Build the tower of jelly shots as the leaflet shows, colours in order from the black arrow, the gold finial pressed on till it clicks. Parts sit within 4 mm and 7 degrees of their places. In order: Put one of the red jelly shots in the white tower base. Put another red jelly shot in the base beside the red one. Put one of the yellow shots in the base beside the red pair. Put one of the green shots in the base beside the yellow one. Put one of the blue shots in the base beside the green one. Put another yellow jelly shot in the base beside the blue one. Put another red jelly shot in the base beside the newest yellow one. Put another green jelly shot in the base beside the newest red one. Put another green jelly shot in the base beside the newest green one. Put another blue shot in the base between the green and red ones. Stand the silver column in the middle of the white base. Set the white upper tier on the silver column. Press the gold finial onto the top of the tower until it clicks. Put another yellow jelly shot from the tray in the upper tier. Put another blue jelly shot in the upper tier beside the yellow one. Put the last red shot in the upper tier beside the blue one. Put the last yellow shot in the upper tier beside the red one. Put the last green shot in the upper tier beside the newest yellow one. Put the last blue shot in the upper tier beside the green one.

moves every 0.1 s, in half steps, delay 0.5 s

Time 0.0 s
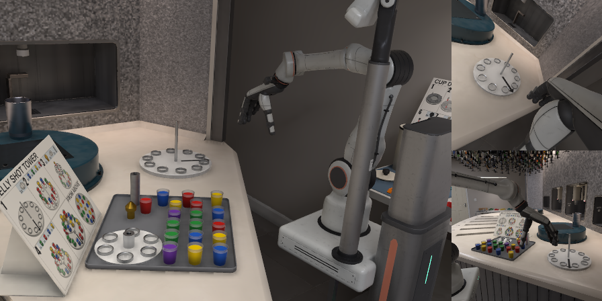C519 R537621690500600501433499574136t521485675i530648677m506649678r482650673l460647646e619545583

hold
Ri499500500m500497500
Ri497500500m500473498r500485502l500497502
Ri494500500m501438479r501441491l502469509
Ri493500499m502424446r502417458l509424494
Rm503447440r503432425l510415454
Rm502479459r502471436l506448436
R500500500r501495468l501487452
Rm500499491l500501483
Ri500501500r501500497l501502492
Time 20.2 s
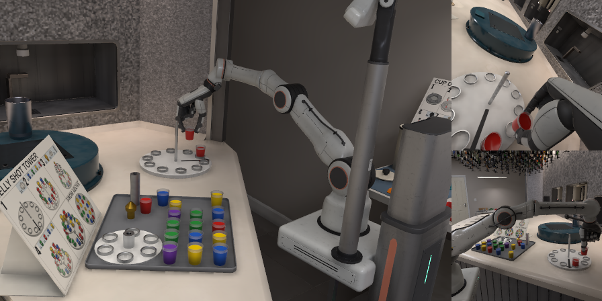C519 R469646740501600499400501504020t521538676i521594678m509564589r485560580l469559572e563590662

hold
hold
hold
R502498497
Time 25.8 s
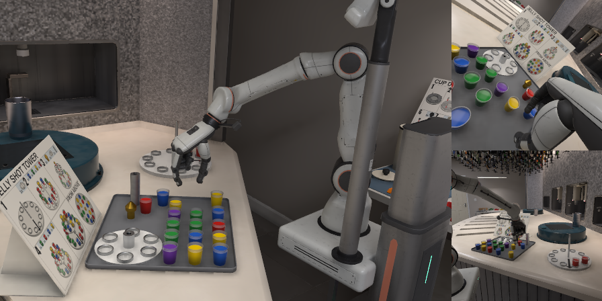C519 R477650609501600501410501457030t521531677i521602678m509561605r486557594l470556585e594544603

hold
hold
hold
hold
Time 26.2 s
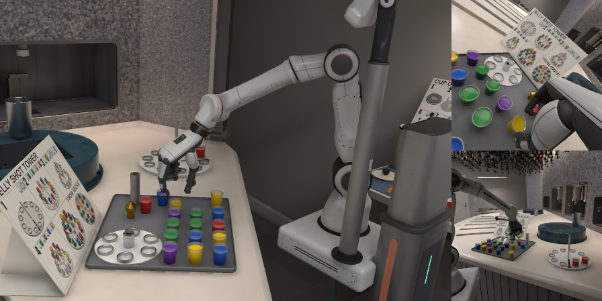C519 R471654599500600501411501455030t521531677i521602678m509561605r486557594l470556585e589545602

hold
R503498502
R502498504
hold
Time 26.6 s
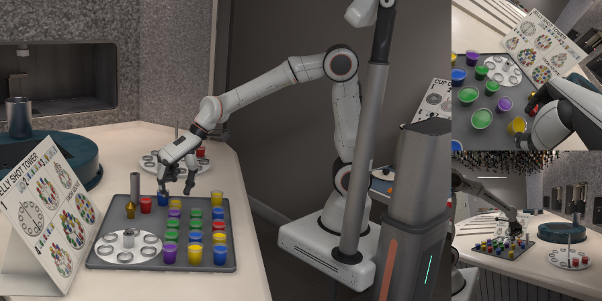C519 R470654599500600500411500455030t521531677i521602678m509561605r486557594l470556585e589545602

hold
R503512499
R503524499
R503532499
R502530501t500503500i500497500
R502522501t500505500i500495500
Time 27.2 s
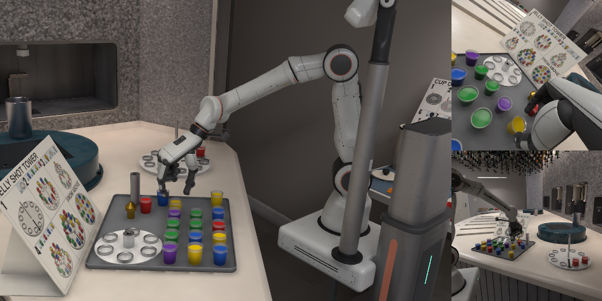C519 R470654599499600500411499455030t521531677i521602678m509561605r486557594l470556585e589545602

R502512501i500495500
Rt500504500i500495500
R503502499t500504500i500495500
Rt500504500i500495500
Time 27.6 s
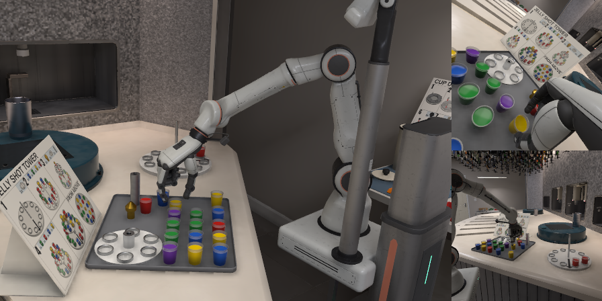C519 R470660599500600500411500455030t521531677i521602678m509561605r486557594l470556585e586546603

Rt500501500i500498500
Rt501505499i501493498m500501498r500501498l500500498
Rt501510498i501489497m500499495r500500496l500500496
Rt501512497i501488497m500499495r500500496l501500496
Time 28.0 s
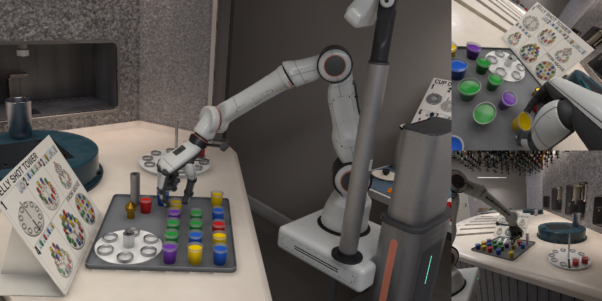C519 R470663599500600500411500455022t521536677i521597678m509561605r486557594l470556585e585546603

Rt501513497i501488497m500500495r500500496l501501496
R502496501i502488497m500500495r500500496l501501496
R502492501m500500496r500500496
R503480502m500500496r500501496l500501497
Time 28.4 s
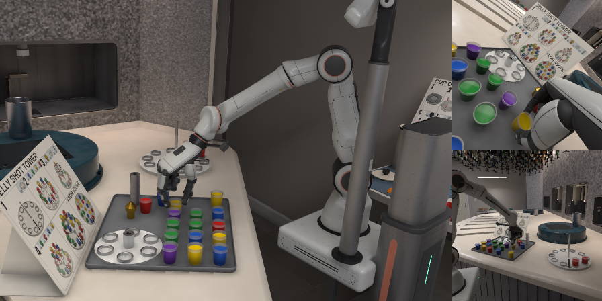C519 R470663599499600500411499455020t521537677i522594678m509562603r486557592l470556583e585546603

R506462506m500500496r500501496l500501497
R515450521500502500500m500500496r499501496l500501497
R530446543500508500500m500501496r499501497l500501497
R545450564500512500500
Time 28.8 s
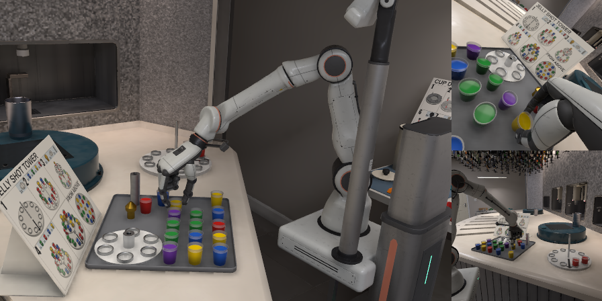C519 R470662599500600500411500455019t521538676i522594678m509561597r486557587l470557578e585546603

R553460577501514498500m500502498r500502498l500501498
R558468584499516497500
R556470588501516498500
R554472589501516498500m500501499r499502499
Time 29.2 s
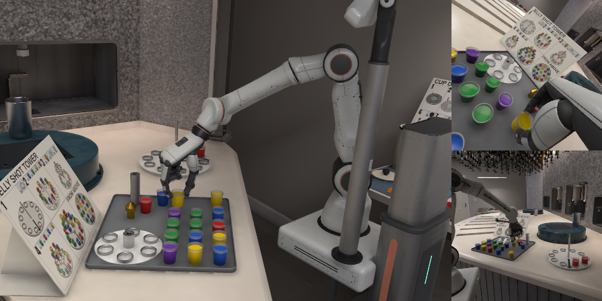C519 R473653604499600500410499457019t521538676i522594678m509562591r486558582l469558574e592544602

R553474591502518497500
R550476593502520497500
R544476595499520497500
R539478599502522497500
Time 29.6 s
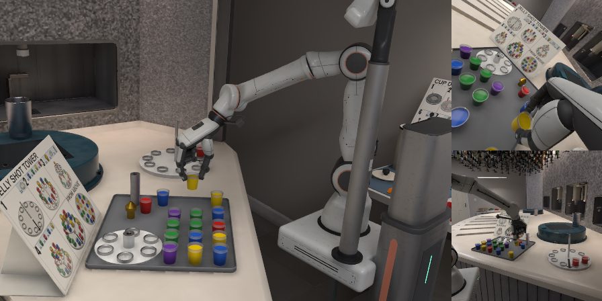C519 R485645622498600500405498468020t521538676i522594678m509563590r486560580l469559572e604543601

R533480601502524497500
R526480604501526498500
R518484606502526497500
R506486606502528497500
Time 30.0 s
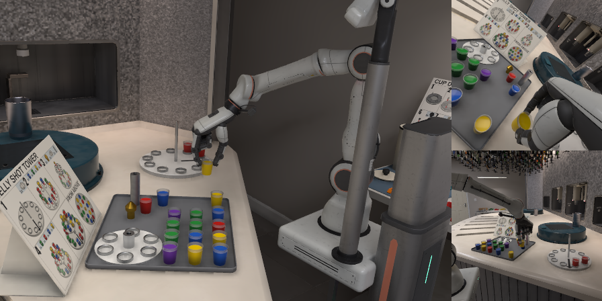C519 R495639642498600499402498482020t521538676i522594678m509564589r485561579l469559572e609543599

R496488607503530499500
R484490606503528499500
R474494604503528499500
R463498600503528499500
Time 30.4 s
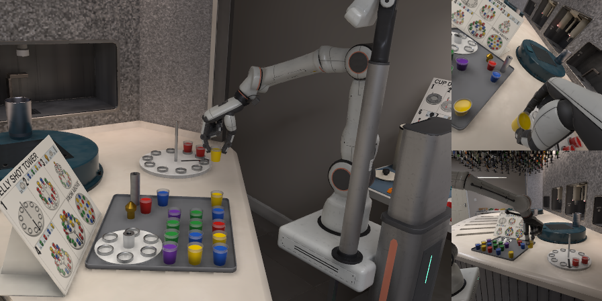C519 R501635665499600499400499501020t521538676i522594678m509564589r485561579l469559572e606543602

R454498594504526500500
R445500590504524500500
R440504587504522500500
R433506583503520502500
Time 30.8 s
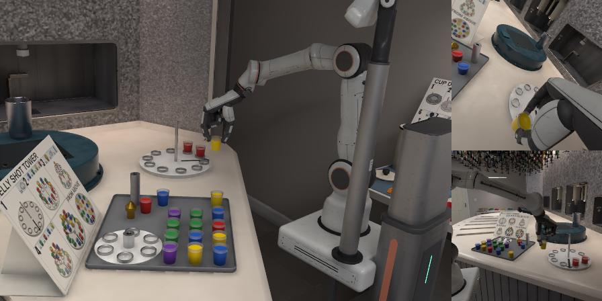C519 R497633688500600498403500523020t521538676i522594678m509564589r485561579l469559572e598544612

R429508578505518503500
R426510576505518503500
R425512573503516502500
R424512570503514502500
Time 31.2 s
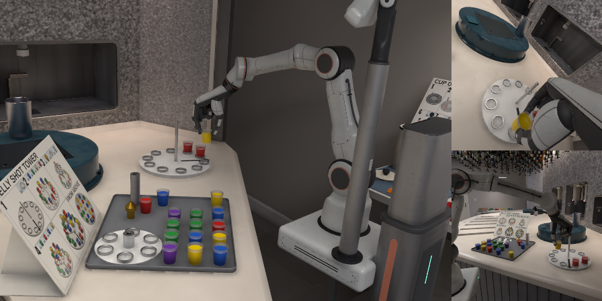C519 R486634708501600499408501540020t521538676i522594678m509564589r485561579l469559572e585550625

R427516562503514502500
R430520557505512503500
R435532553505510503500
R448544545503510502500
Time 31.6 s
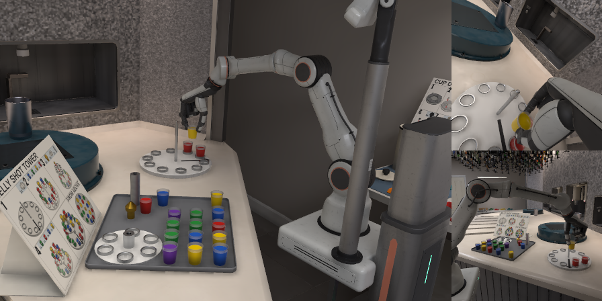C519 R470636725501600499414501552020t521538676i522594678m509564589r485561579l469559572e571562639

R469552526
R487546509
R496526502
R498512499
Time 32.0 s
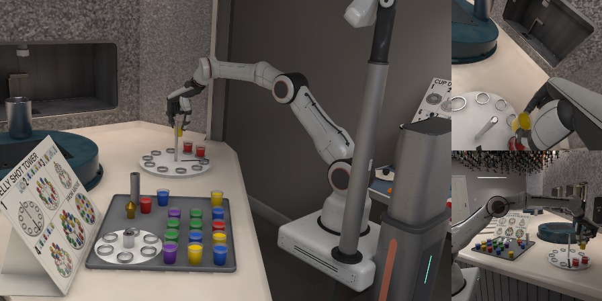C519 R455640738500600499419501559020t521538676i522594678m509564589r485561579l469559572e557581650

R500504500
hold
hold
hold
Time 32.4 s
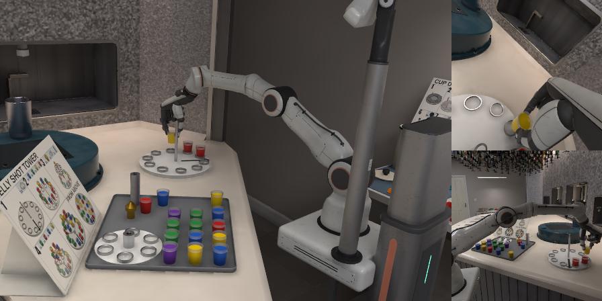C519 R450650742500600500421500561020t521538676i522594678m509564589r485561579l469559572e553589653

hold
hold
R504496498
hold
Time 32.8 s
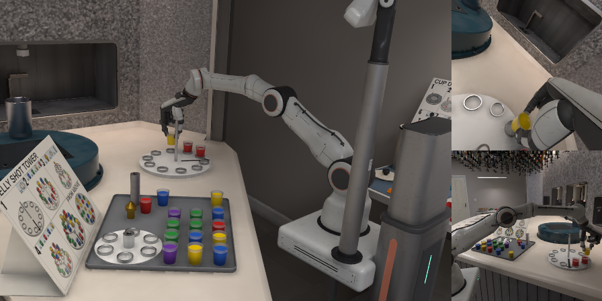C519 R450651742500600500421500561020t521538676i522594678m509564589r485561579l469559572e554588653

hold
R501498498
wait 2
R503506499
R503520499
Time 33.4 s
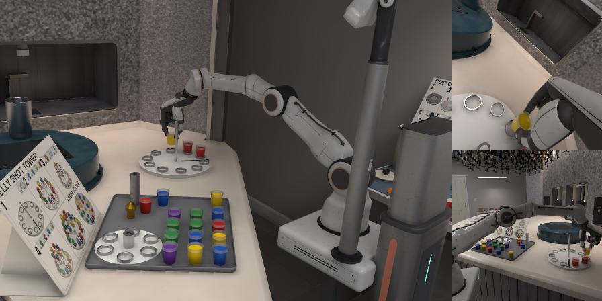C519 R450651742500600500421500561020t521538676i522594678m509564589r485561579l469559572e554588653

R503528499
R503528499
R503522499
R503518499t501511498i501489498
R503512499t500505499i500495499
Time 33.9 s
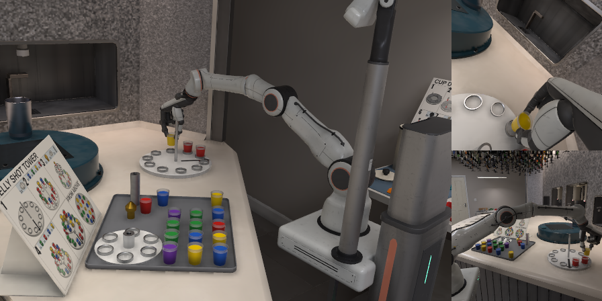C519 R450653742500600500421500561020t521538676i522594678m509564589r485561579l469559572e554588653

Rt500499500i501500500
R503498499i500501500
Rt500498500i500502500
R503494499t500498500i500502500
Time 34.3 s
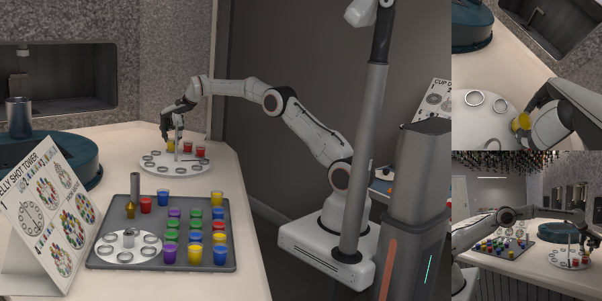C519 R450659742500600500421500561020t521538676i522594678m509564589r485561579l469559572e553589653

R503490499t500496500i500504500
R503470499t500496500i500505500m500498507r500498506l501498505
R503448499m500497510r500498505l500498504
R502422497m499498512r501497509l500497508
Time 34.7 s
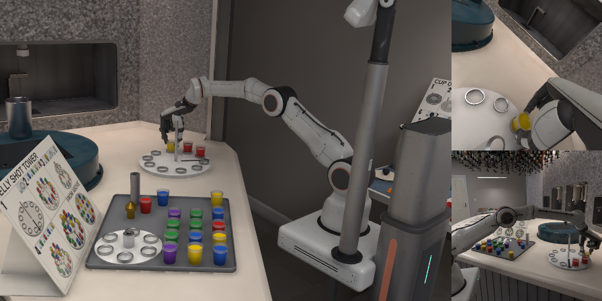C519 R450659742500600500421500561023t521536677i521596678m509564589r485561579l469559572e553589653

R504404493m499500509r501500505l500499505
R509396482r500500505l501500504
R516398468m500501503r499500503l501500502
R525412450r499500503l501500502
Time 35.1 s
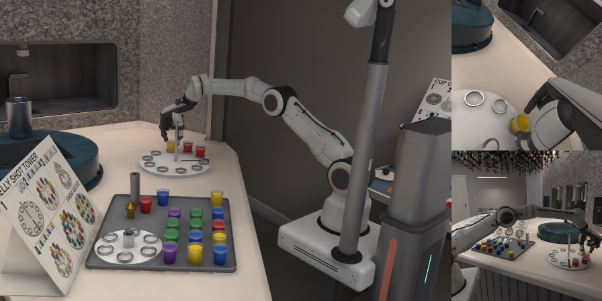C519 R450654742500600501421499561029t521532676i521601678m509562595r486559584l469558576e554588653

R532434435r500500502l500500502
R537452427m500500501r500499502l501500502
R540462414
R543468406498500499500r500499501l501499501
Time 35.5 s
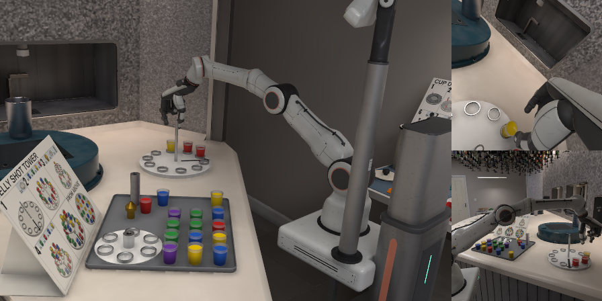C519 R451632738499600501421499561029t521531676i522603678m509562604r486558591l469556581e555583650

R543472399
R543478399
R541486398
R538490399
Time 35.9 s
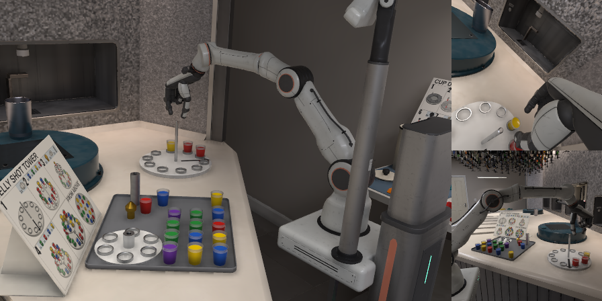C519 R459621722499600501421498561029t521531676i522603678m509562605r486557593l470556584e566564637

R535492397
R532496395
R529500395
R527502394
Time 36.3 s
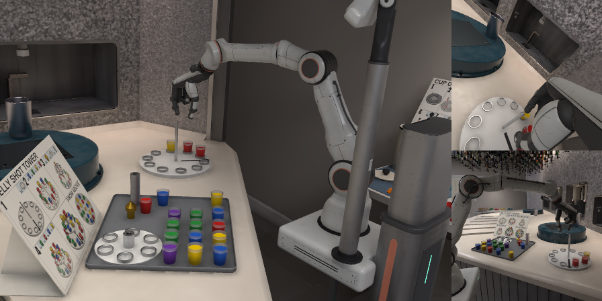C519 R468616700498600501421498561029t521531676i522603678m509562605r486557594l470555584e581550620

R524506392
R519510391
R517514392
R513518394
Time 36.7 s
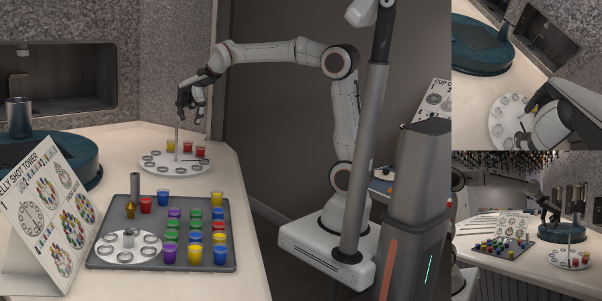C519 R475616677498600501421498561029t521531676i522603678m509562605r486557594l470555584e594544608

R508520394
R504524393
R501528394
R500532396
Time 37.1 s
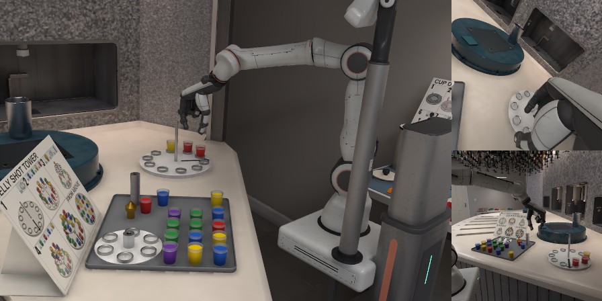C519 R479618653499600501421498561029t521531676i522603678m509562605r486557594l470555584e606543600

R497534396
R495536397
R491538399
R490540401
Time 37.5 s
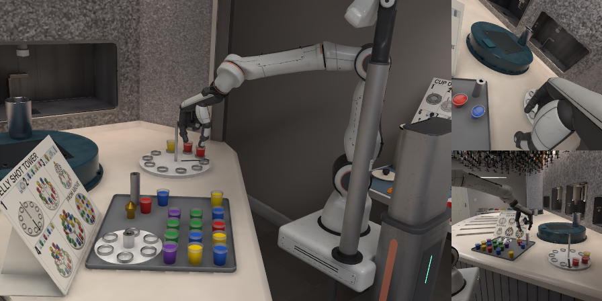C519 R481624630499600501421499561029t521531676i522603678m509562605r486557594l470555584e611543598

R488542400
R486542403
R486544403
R485546405
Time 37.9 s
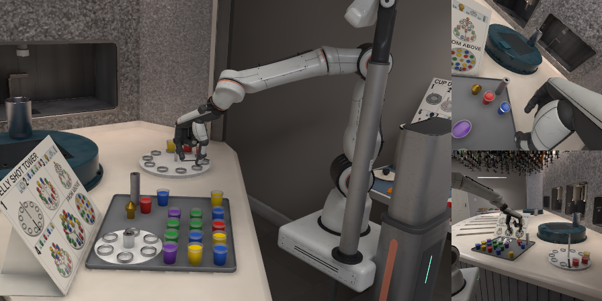C519 R479632607499600501421499561029t521531676i522603678m509562605r486557594l470555584e609543599

R485546408
R484544417
R489538436
R494532458
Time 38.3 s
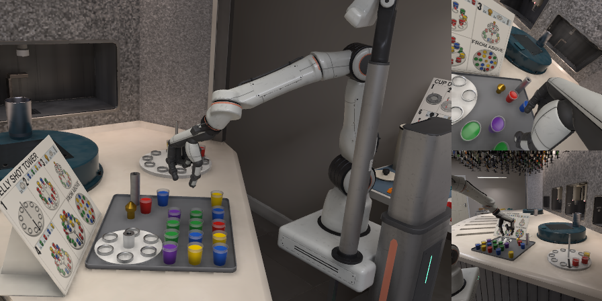C519 R476642585500600501421499561029t521531676i522603678m509562605r486557594l470555584e599543596

R497520482
R499508497
hold
hold
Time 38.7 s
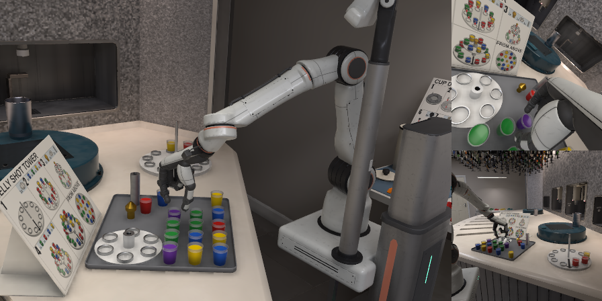C519 R473651566500600501421500561029t521531676i522603678m509562605r486557594l470555584e588546589

R502498501
hold
hold
hold
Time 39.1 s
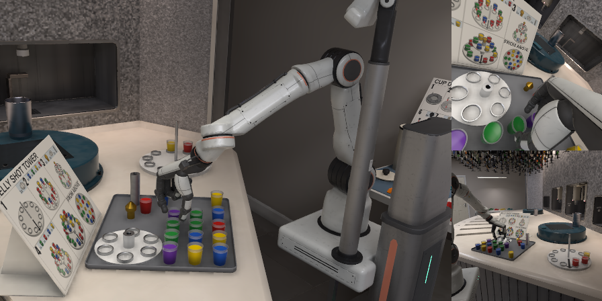C519 R472655564500600500421500561029t521531676i522603678m509562605r486557594l470555584e586546588

R501498503
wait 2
R501512503
R501526503
R503532502
R503528502t500502500i500497500
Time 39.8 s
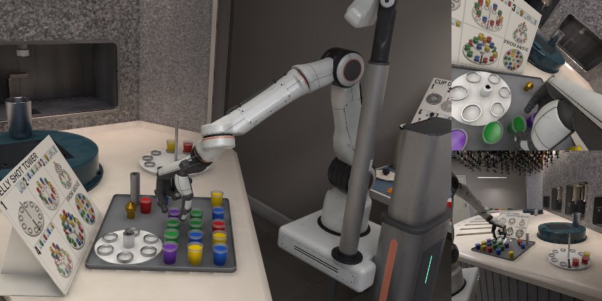C519 R472654564500600499421500561029t521531676i522603678m509562605r486557594l470555584e586546588

R502522501t500505500i500494500
R502514501
R502504501t500504500i500494500
R502500501t500504500i500494500
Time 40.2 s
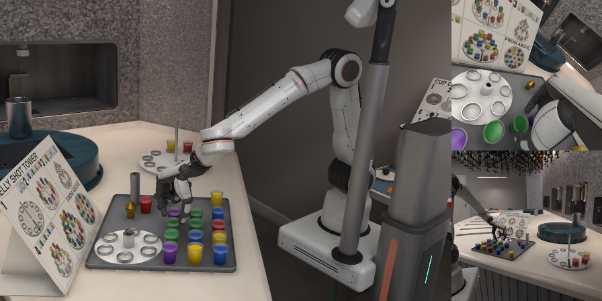C519 R472659564500600500421500561029t521531676i522603678m509562605r486557594l470555584e585547587

Ri500494500
R502500501t500502500i500496499
Rt501506498i501492497m500500497r500501497l500500498
Rt501512497i501488496m500500495r500500496l501500496
